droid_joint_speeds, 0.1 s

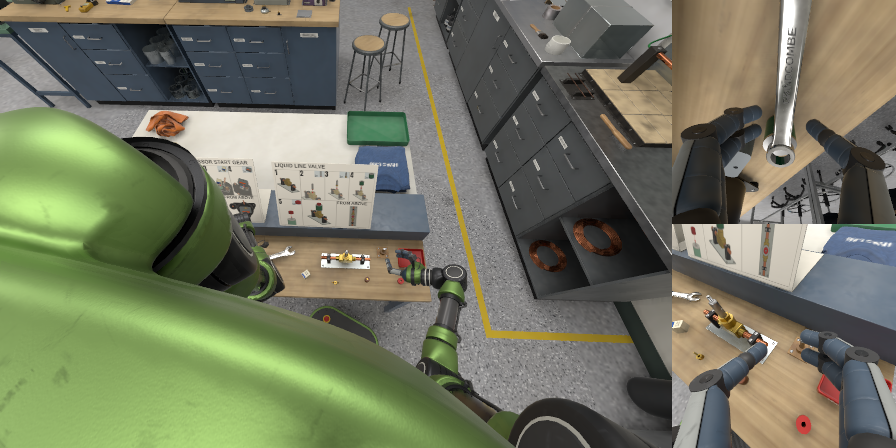R joints 2 -2 78 60 -100 2, 451 -37 946, 39 72 -57, 88 -48 0, 36, tips 0 -27 146, 12 26 147, -12 26 146. L joints 61 3 67 -16 -111 -6, 174 510 833, -18 9 -98, -62 -78 4, 48, tips 0 33 146, 12 -32 146, -12 -32 147. Torso joints 832. Base. Head 29 63. Camera 87 32 1818, 40 22 -89, 48 -88 0

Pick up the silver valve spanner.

[0.00, 0.00, 0.01, 0.00, 0.00, 0.00, 0.71, 0.000, 0.000, 0.000, 0.000, 0.000, 0.000, 0.000, 0.000, 0.000, -0.40, 0.01, -0.10, 0.30, 0.04, 0.40, 0.61, 0.000, 0.000, 0.000, 0.000, 0.000, 0.000, 0.000, 0.000, 0.000, 0.000, 0.000, 0.000, 0.00, 0.00, 0.00]
